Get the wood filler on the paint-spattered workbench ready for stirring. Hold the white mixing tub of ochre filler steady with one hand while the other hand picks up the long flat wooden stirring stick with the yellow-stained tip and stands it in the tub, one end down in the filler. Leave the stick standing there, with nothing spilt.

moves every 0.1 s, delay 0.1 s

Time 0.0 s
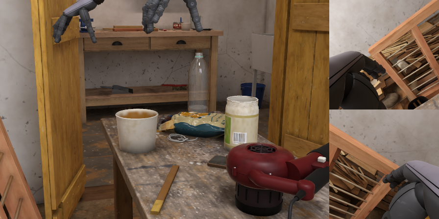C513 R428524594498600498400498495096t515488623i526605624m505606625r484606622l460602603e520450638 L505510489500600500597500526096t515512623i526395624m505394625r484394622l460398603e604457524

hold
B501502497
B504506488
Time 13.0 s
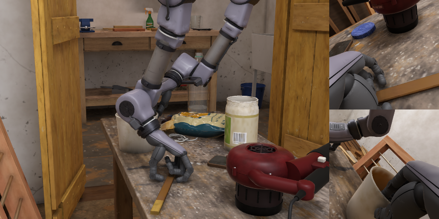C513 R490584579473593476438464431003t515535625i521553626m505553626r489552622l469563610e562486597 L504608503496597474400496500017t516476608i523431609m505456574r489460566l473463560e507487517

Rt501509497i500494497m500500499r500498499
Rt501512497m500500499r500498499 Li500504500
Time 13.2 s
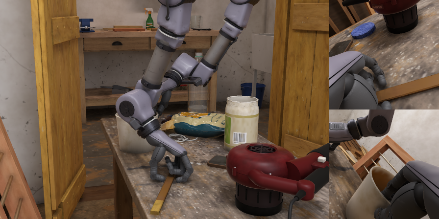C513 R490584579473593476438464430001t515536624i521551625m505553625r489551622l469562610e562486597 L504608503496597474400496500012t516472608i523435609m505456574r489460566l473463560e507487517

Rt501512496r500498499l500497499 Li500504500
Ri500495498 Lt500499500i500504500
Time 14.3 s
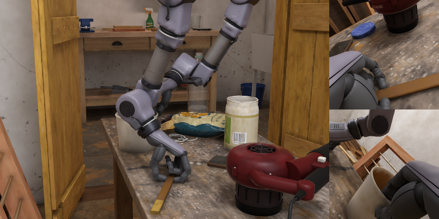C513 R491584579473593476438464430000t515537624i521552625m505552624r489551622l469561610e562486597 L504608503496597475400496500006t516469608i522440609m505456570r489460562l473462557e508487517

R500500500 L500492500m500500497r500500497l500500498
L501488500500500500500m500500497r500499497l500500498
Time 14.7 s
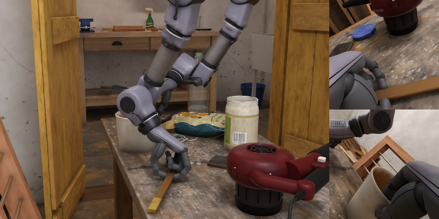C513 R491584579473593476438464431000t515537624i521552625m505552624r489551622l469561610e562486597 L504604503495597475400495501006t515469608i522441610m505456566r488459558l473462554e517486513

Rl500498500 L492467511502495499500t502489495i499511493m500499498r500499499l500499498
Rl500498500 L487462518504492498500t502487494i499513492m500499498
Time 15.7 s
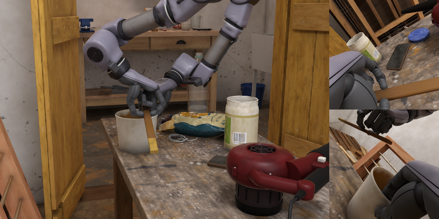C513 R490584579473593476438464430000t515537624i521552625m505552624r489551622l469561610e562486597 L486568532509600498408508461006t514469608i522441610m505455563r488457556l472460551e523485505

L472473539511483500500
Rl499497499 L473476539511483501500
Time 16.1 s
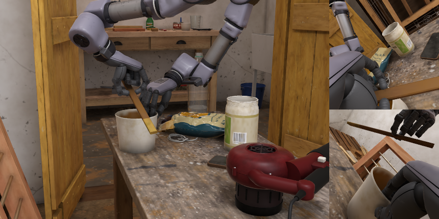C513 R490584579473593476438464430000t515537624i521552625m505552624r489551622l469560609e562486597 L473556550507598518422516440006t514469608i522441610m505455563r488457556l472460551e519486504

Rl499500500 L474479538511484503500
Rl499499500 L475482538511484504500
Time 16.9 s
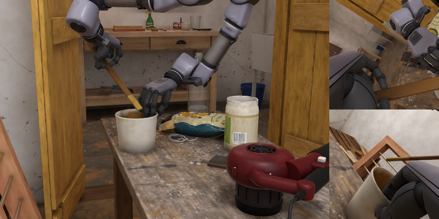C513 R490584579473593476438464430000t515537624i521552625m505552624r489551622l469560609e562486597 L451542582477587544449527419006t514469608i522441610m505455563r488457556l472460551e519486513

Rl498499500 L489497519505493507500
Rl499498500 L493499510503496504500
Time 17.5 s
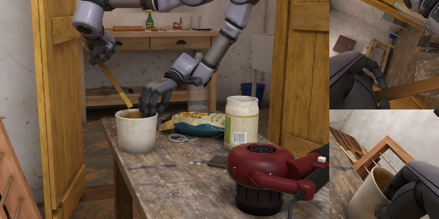C513 R491584579473593476438464430000t515537624i521552625m505552624r489551622l469561609e562486597 L448541588468583546453529416006t514469608i522441610m505455563r488457556l472460551e520486516

Rt500509497l498500500 L500502500
Rl498500500 L503508498
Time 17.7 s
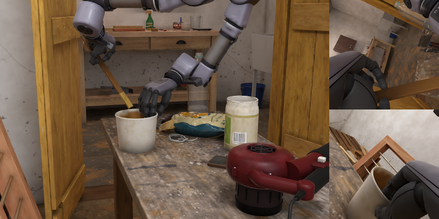C513 R491584579473593476438464430000t515537624i521552625m505552624r489551622l469561609e562486597 L448542588468582546453529416006t514469608i522441610m505455563r488457556l472460551e520486516

Rl498499500 L506515497499501499500
Ri500495498l498499500 L509526495498501496500
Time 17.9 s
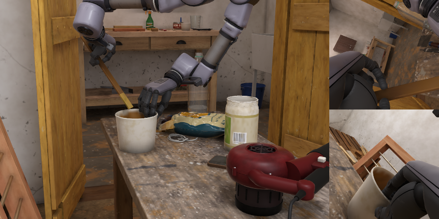C513 R491584579473593476438464431000t515537624i521552625m505552624r489551622l469561609e562486597 L449545587468583546453528416006t514469608i522441610m505455563r488457556l472460551e520486516

Rl498499500 L510534495498501495500
Rl498499500 L511538494498501495500
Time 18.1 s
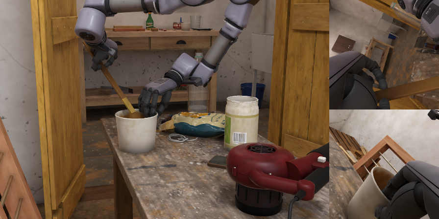C513 R491584579473593476438464431000t515537624i521552625m505552624r489551622l469561609e562486597 L451552586472585545454529416006t514469608i522441610m505455563r488457556l472460551e519486515

Rl498499500 L512536494498501496500
Rl498499500 L512533493
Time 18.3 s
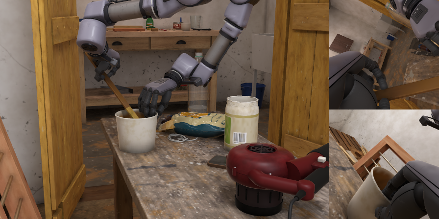C513 R491584579473593476438464430000t515537624i521552625m505552624r489551622l469562609e562486597 L453558585474586544454529416006t514469608i522441610m505455563r488457556l472460551e516486515

Rl498498500 L512528493t506480490
Rl498498500 L510522494
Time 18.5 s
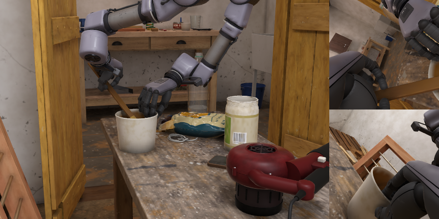C513 R491584579473593476438464430000t515537624i521552625m505552624r489551622l469562609e562486597 L456566583475586544454529416006t515469608i522441610m505455563r488457556l472460551e515487514

Rl498498499 L508518496
Rl498498499 L506514497
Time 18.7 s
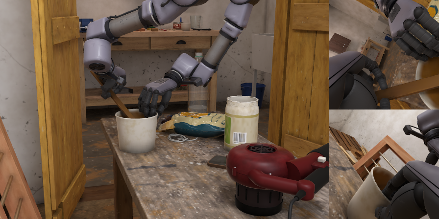C513 R491584579473593476438464430000t515537624i521552625m505552624r489551622l469561609e562486597 L458570582475586544454529416006t516469608i522441610m505455563r488457556l472460551e515487514

Rl498499500 L504511497
Rl498500500 L503508498
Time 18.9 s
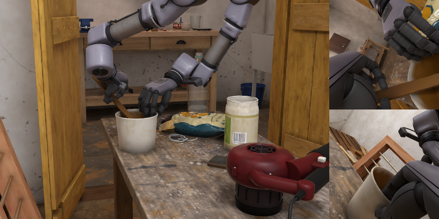C513 R491584579473593476438464430000t515537624i521552625m505552624r489551622l469561609e562486597 L459572581475586544454529416006t516469608i522441610m505455563r488457556l472460551e514487514

Rl498500500 L502505499
Rl498499500
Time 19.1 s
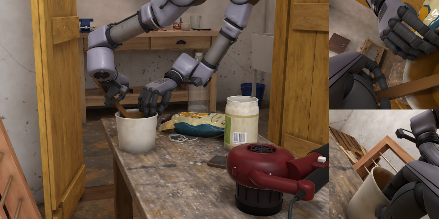C513 R491584579473593476438464430000t515537624i521552625m505552624r489551622l469562609e562486597 L460574581475586544454529416006t516469608i522441610m505455563r488457556l472460551e514487514

Rl498499500 L500501500
Rl498499500
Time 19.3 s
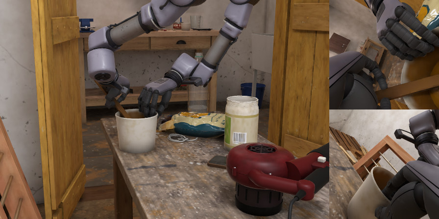C513 R491584579473593476438464431000t515537624i521552625m505552624r489551622l469562609e562486597 L460574581475586544454529416006t516469608i522441610m505455563r488457556l472460551e514487514

Rl498499500
Rl498499500 Lt502487494i499513492
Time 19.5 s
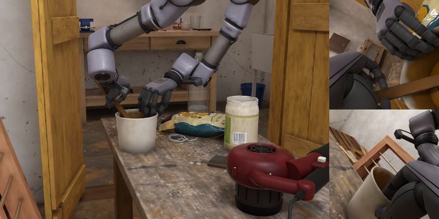C513 R491584579473593476438464431000t515537624i521552625m505552624r489551622l469562609e562486597 L460574581475586544454529416006t516469608i522441610m505455563r488457556l472460551e514487514

Rl498499500 Lt501497499i500503499
Rl498499500 Lt500501500i500499500
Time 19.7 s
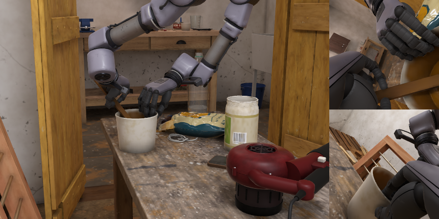C513 R491584579473593476438464431000t515537624i521552625m505552624r489551622l469562609e562486597 L460574581475586544454529416006t516469608i522441610m505455563r488457556l472460551e514487514

Rl498499500
Rl498499500 Lt500501500i500499500
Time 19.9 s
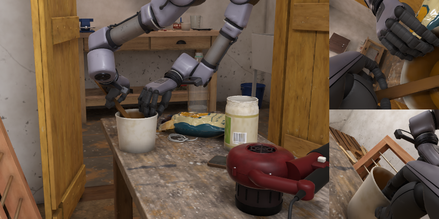C513 R491584579473593476438464431000t515537624i521552625m505552624r489551622l469562609e562486597 L460574581475586544454529416008t516470608i522439610m505455563r488457556l472460551e514487514

Rl498499500 Lt500501500
Rl498499500 Lt500504500i500497499
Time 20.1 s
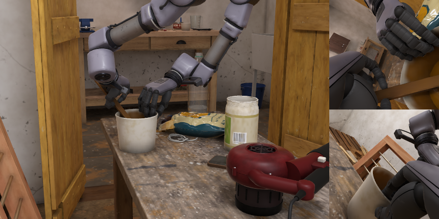C513 R491584579473593476438464431000t515537624i521552625m505552624r489551622l469562609e562486597 L460574581475586544454529416009t516471608i522439610m505455563r488457556l472460551e514487514

Rl498499500 Lt500506501i501493499m500501504r500501504l500501503
Rl498499500 Lt500504500i501495500m500501506r500502506l501502505
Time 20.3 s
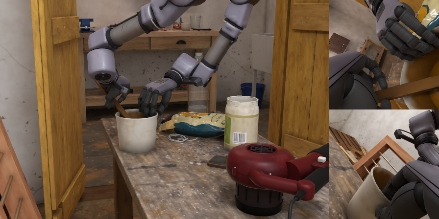C513 R491584579473593476438464431000t515537624i521552625m505552624r489551622l469562609e562486597 L460574581475586544454529416013t516474609i522436609m505456563r488458557l472460552e514487514

Rl498499500 Lt499500500m500500506r500502507l501502506
Rl498498500 Lm500500506r500501505l500501505
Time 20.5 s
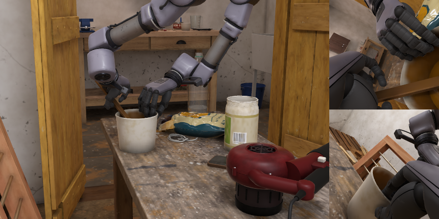C513 R491584579473593476438464431000t515537624i521552625m505552624r489551622l469562609e562486597 L460574581475586544454529416016t516476609i523433610m505456567r489459560l473462555e514487514

Rl498498500 Lt500498500m500500506r500500504
Rl498498500 Ll500500502
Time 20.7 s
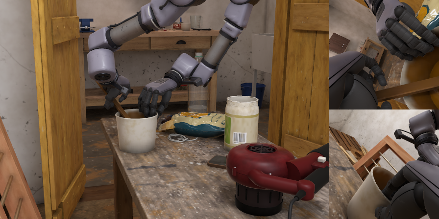C513 R491584579473593476438464430000t515537624i521552625m505552624r489551622l469562609e562486597 L460574581475586544454529416014t515474609i523433610m505456572r489460564l473462558e514487514

Rl498498499 Lr500500502
Rr500497498l498498499
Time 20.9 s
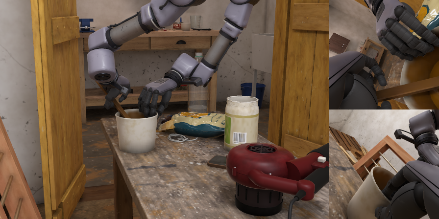C513 R491584579473593476438464430000t515537624i521552625m505552624r489551622l469561609e562486597 L460574581475586544454529416014t515474609i523433610m505456574r489460565l473462559e514487514

Rt500506498i500497499r500498499l498499500 L500498500t500503500i500497500
Rt500501500i500499500r500499500 L500494498t500507500i501494500
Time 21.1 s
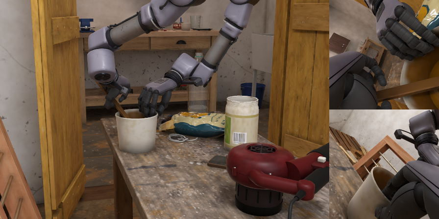C513 R491584579473593476438464430000t515537624i521552625m505552624r489551621l469561609e562486597 L460574581475586544454529416014t516473609i523433610m505456574r489460566l473462559e514487514

Rt500499500i500501500r500501500l500501501 L500488495t500510501i501491500
Rm500501500r500501500l500501500 L498479489t500511503i501490503
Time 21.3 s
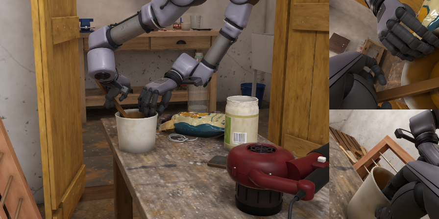C513 R491584579473593476438464431001t515536624i521553626m505552624r489552622l469562609e562486597 L460572580475586544454529416021t515478609i523429610m505456574r489460566l473462559e515487513

R500499500t500499500i500501500m500502500r500501500l500501500 L495471485t500510507i501490508
R500495500i500501500r500501500l500502500 L491469482498500499500t500511511i501490511
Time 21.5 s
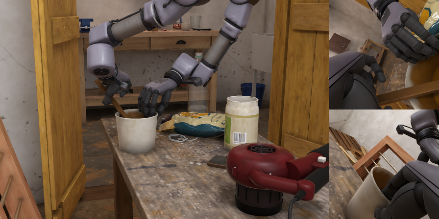C513 R490584579473593476438464431003t515535624i521554625m505553624r489553622l469563609e562486597 L459565577475586544454529416034t515487612i524420614m505456574r489460566l473462559e519486509

R501488501t500496500i500504500m500504500r500504500l499504500 L487469481497500498500t500508511i501492511
R503478502t500492500i501510500m500509501r499508499l499507500 L484470480496500497500
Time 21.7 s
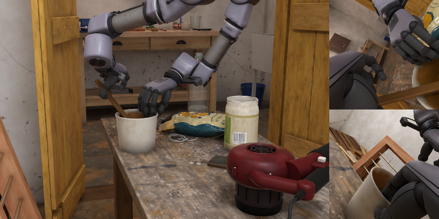C513 R490582579473593476438464431005t515534624i521554625m505554624r489553622l468564610e565486596 L457560574476587542454528416042t515492619i524414620m505456574r489460566l473462559e520486505

R507470504t500489500i501513500m500512501r499513500l498508500 L483471480495500497500i500499502
R513464509t500489500i501513500m500513501r499515500l498509500 L482473480494500497500t500501501
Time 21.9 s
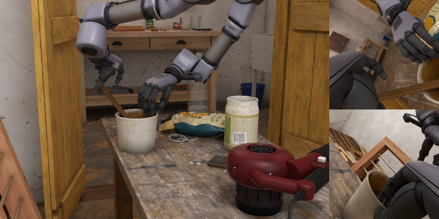C513 R492575580473593476438464431020t515527624i522563625m505562625r488561621l467570610e571485594 L453553568478590538455526415046t515495623i524412625m505456574r489460566l473462559e519485501

R519463515t500490500i501512500m500512500r499510500l498510500 L481473480495500497500
R526467518t500490500i501511500m500512500r499511500l498510500 L480474480496500498500
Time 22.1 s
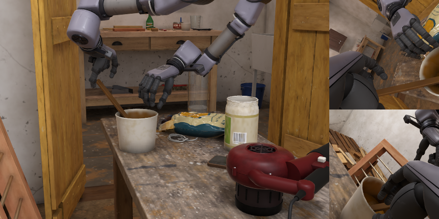C513 R495567583473593476437464431034t515521624i523571625m505570625r487570621l466576610e579483593 L449547564480592535455523414046t515495624i524412624m505456574r489460566l473462559e516485497

R530473521t500489500i501511500m500511500r499512500l498510500 L480475481497500498500
R530482521t500490500i501510500m500510500r499512500 L483479484
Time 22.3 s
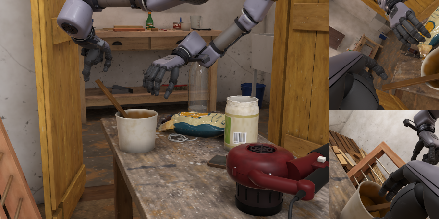C513 R500562586473593476437464431045t515516624i523576625m505576625r487574622l465581610e587481594 L446543561481593533456522413047t515496624i524412624m505456574r489460566l473462559e512485492

R526488519t500494500 L486484487
R518494513t500498500l500501500 L490490491499500500500
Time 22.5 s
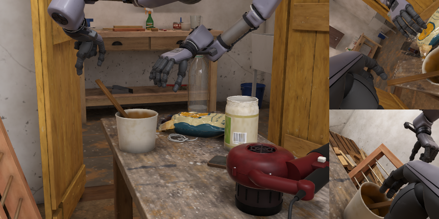C513 R506559590473593476438464431057t515510624i524583625m505582625r486582621l464586610e592479597 L443539557482593532456522413047t515496624i524412624m505456574r489460566l473462559e509483488

R511497508 L494494495
Rr500501500l500499500
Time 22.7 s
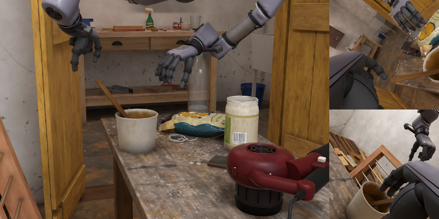C513 R510558593473593476438464431060t515509624i524584625m505584625r486584621l464586610e595478598 L441537556482593531456521413047t515496624i524412624m505456574r489460566l473462559e507483486

Rl500498500 L500499499
R500500500
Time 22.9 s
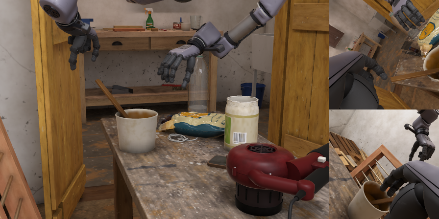C513 R510558593473593476438464431060t515509624i524584625m505584625r486584621l464585610e595478598 L441536555482593531456521413047t515496624i524412624m505456574r489460566l473462559e507483486

hold
hold
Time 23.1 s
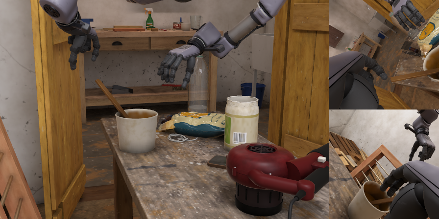C513 R510558593473593476438464431060t515509624i524584625m505584625r486585621l464585610e595478598 L441536555482593531456521413047t515496624i524412624m505456574r489460566l473462559e507483486

hold
hold
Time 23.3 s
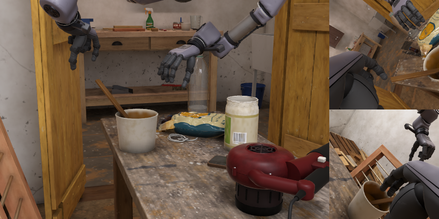C513 R510558593473593476438464431060t515509624i524584625m505584625r486585621l464585610e595478598 L441536555482593531456521413047t515496624i524412624m505456574r489460566l473462559e507483486

hold
hold
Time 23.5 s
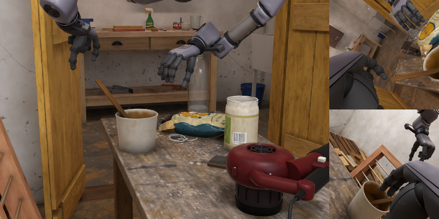C513 R510558593473593476438464431060t515509624i524584625m505584625r486585621l464585610e595478598 L441536555482593531456521413047t515496624i524412624m505456574r489460566l473462559e507483486

hold
hold
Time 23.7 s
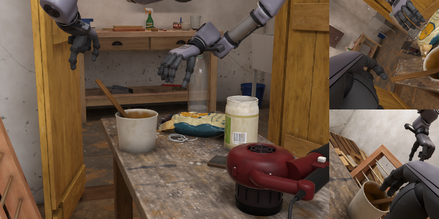C513 R510558593473593476438464431060t515509624i524584625m505584625r486585621l464585610e595478598 L441536555482593531456521413047t515496624i524412624m505456574r489460566l473462559e507483486

hold
hold
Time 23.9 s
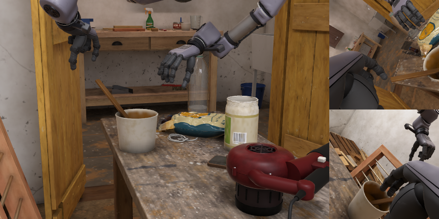C513 R510558593473593476438464431060t515509624i524584625m505584625r486585621l464585610e595478598 L441536555482593531456521413047t515496624i524412624m505456574r489460566l473462559e507483486

hold
hold
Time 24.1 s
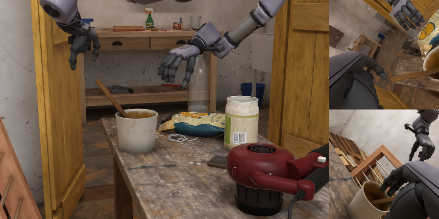C513 R510558593473593476438464431060t515509624i524584625m505584625r486585621l464585610e595478598 L441536555482593531456521413047t515496624i524412624m505456574r489460566l473462559e507483486

hold
hold
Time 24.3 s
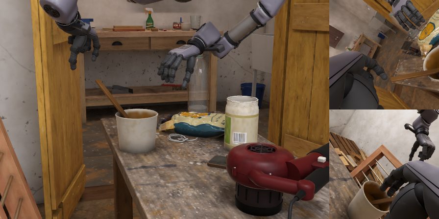C513 R510558593473593476438464431060t515509624i524584625m505584625r486585621l464585610e595478598 L441536555482593531456521413047t515496624i524412624m505456574r489460566l473462559e507483486

hold
hold
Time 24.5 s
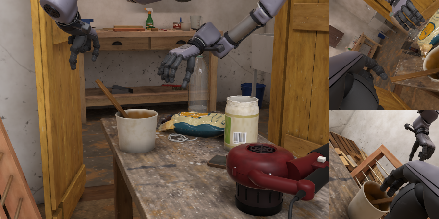C513 R510558593473593476438464431060t515509624i524584625m505584625r486585621l464585610e595478598 L441536555482593531456521413047t515496624i524412624m505456574r489460566l473462559e507483486

done
